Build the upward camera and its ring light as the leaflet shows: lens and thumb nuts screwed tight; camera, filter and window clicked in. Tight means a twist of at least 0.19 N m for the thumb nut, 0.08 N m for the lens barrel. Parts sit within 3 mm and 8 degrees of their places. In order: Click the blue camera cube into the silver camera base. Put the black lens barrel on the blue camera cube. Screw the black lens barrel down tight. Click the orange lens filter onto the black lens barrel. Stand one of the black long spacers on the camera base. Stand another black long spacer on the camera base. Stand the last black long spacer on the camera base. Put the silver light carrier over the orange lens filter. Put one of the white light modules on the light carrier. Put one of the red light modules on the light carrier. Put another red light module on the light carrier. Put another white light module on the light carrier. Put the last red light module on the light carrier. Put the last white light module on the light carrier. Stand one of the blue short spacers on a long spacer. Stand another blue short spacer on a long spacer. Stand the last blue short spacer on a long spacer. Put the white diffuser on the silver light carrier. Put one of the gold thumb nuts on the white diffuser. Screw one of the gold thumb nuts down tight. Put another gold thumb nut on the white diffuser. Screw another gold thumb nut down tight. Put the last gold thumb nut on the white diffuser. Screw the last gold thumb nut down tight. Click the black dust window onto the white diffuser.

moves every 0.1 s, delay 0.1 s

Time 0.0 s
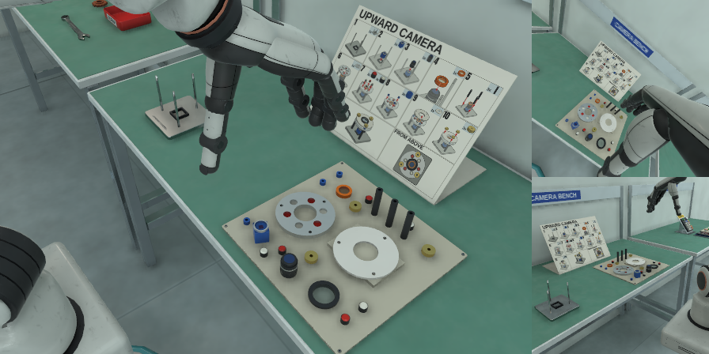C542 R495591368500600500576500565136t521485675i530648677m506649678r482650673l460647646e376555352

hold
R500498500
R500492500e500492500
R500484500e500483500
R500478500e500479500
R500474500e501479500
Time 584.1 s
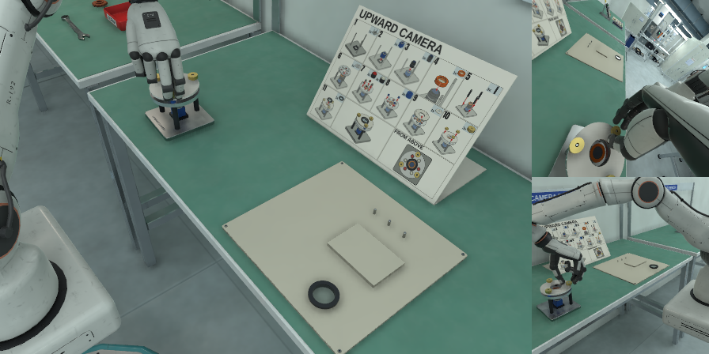C542 R442649488499600501550501413027t526542676i533591678m508590678r486559583l469557576e407557416

R499499498500471499500t496499500l502497505
R499499499r500500503l501498504
hold
Rr500500503l500500502
R500499498r500500503l500501502
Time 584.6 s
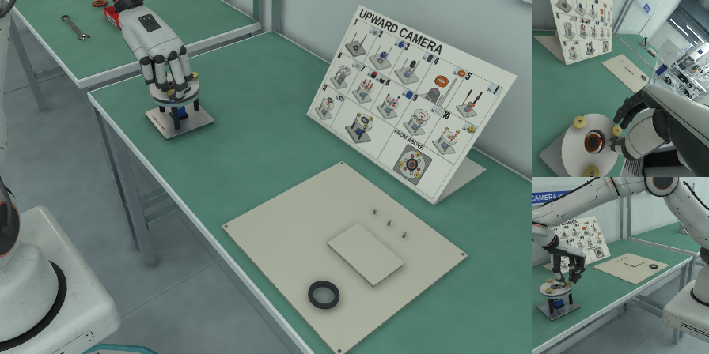C542 R442649488500600500570500429028t522541676i533592678m509591678r486558590l470554582e404551412

R500500498r500500503
R500501499500499499500r500500503l500501502
hold
hold
hold
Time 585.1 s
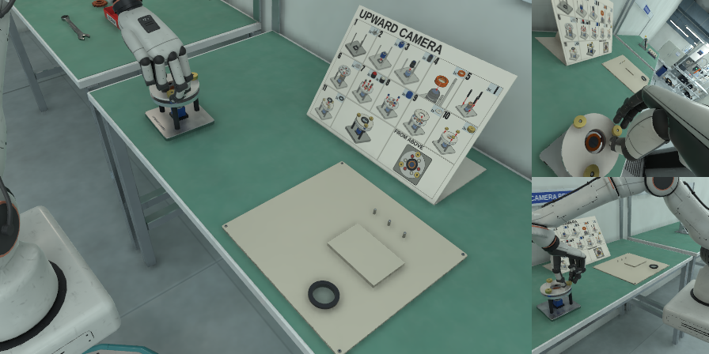C542 R442650488501600500571500429028t522542676i533592678m509591678r486558594l469556585e404551412

hold
Rt499501500i500499500m500497500
Rt499504500i500496500m500495500
Rm500495500
Rt500504500i500496500m500495500
Rt500504500i500496500m500499499
Ri500496500m500500499
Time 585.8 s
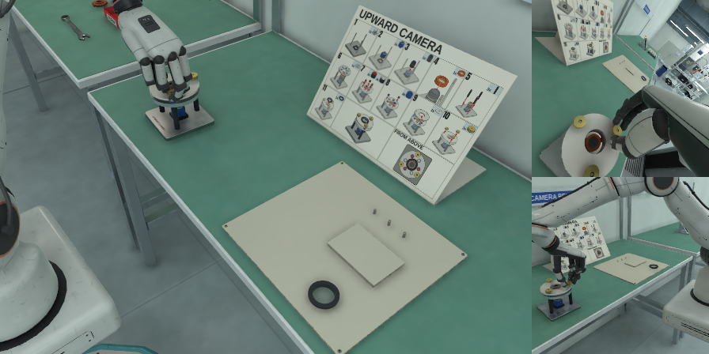C542 R442649488501600500571500429019t521546677i533587678m509586678r486558594l469556585e404551412

Rt500499500i500499500
Rt501513496i499495498m500492497r500500498l501500498
Rt503528490i498488495m500485494r500500496l501501496
Rt505539484i497482493m499481491r500500496
Rm499482492r500500496l501501496
Rr500500496l501501497
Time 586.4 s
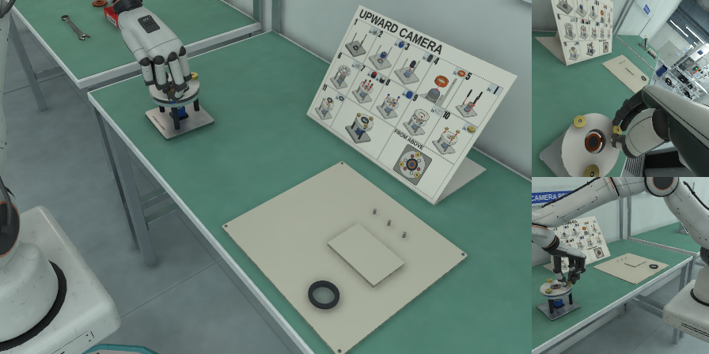C542 R442650488500600500571500429014t522549676i534584677m509584677r486558590l470556581e404551412

R501499498500504500500t504536485r499500496l500501497
R501499498500523500500r499501496l500501497
R501500498500539500500
R501501498500530500500r500501496l500501497
Rt510537484m499481491r500501496l500501497
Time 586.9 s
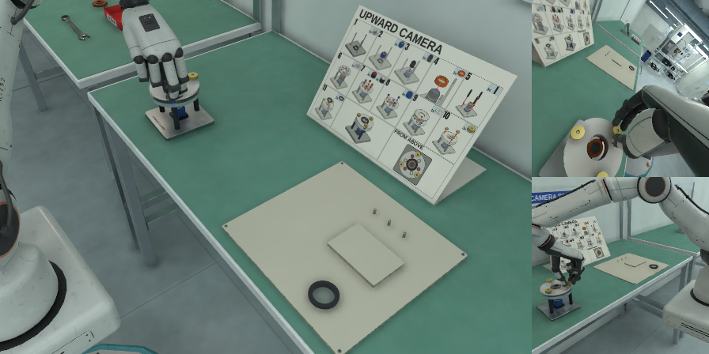C542 R442649489501600500540500409013t516549675i534582677m509585678r486558584l470558576e408560419

hold
Rt512537485r500502498l500501498
R499500498500503501500
R500501498500514501500
R500501497500524500500t513537484r499501499
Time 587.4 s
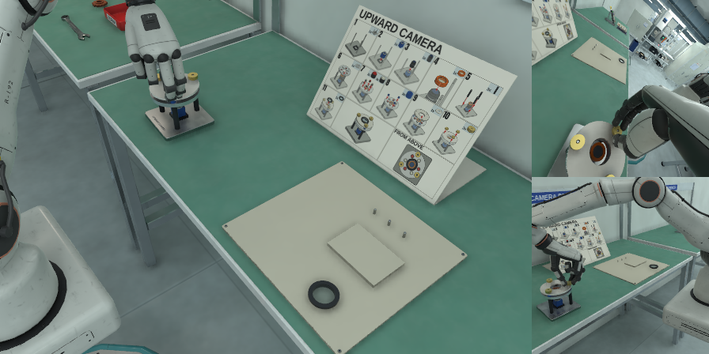C542 R442649488501600500533500406013t516549675i534583677m509584678r486560580l469560572e409562420

R500501498500518500500
R500501498t516537485
hold
hold
R501501498500509500500t517536484i496483493
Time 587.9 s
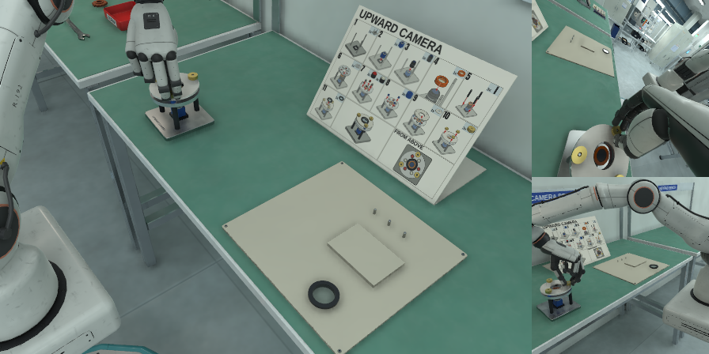C542 R442649488501600500514500401012t515550675i534583677m509583677r485561579l469560572e411565422

R501501498500515500500
R501501498500511500500t518537484
hold
Rt519536485i496481493
R503501498500501500500i496480492m499487493
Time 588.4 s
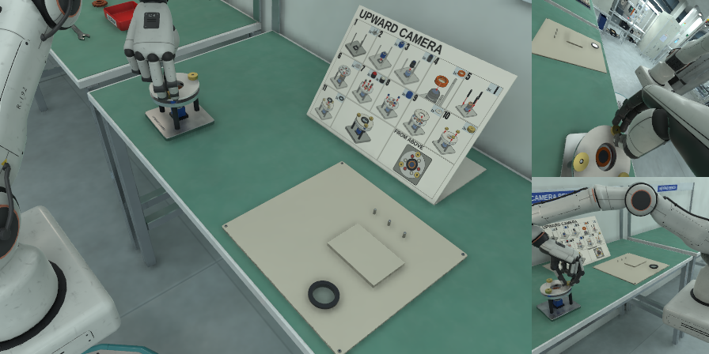C542 R441649488500600500500500400010t516551675i534585677m509579676r485561579l469560572e413567423

hold
Rt514527490i496484494m499491496
Rt505510498i498495499m500497499
Rt500499500i500501500m500501500
Rt500499500i500501500m500501500
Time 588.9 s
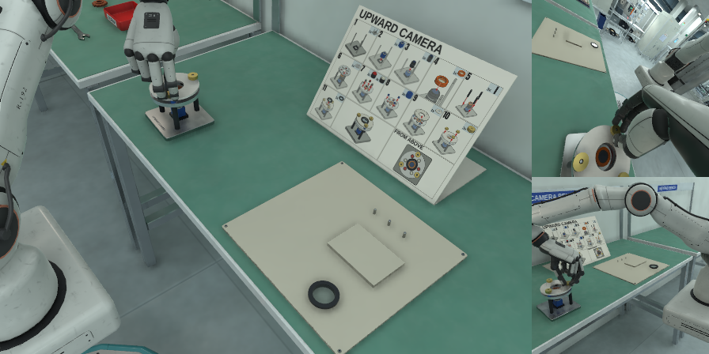C542 R441649488500600500500500400013t515549675i535586678m509580676r485561579l469560572e414567423

Rt501499500i500502500m500502500
Rt502499500i500502500m501503500
Rt503494500i500506500m501508501r500499502l500499502
Rt505492500m500510501l501497506
Rt507492501i499503500m500510501r500497508l501498504
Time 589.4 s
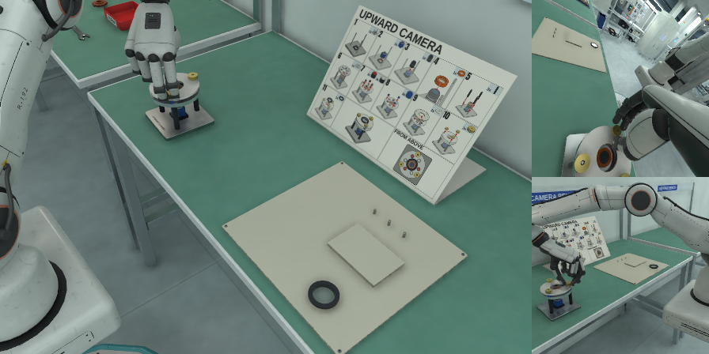C542 R442650488500600500499500400025t517544675i535592678m509589676r485560581l468558575e414567423

Rt506494502i499500501m500504502r500498506l501498507
Rt502499501m500500501l500500504
Rt499502500i500499500r500500503l500501504
Rr500500503l501500502
Rt499502500r500500503l501500502
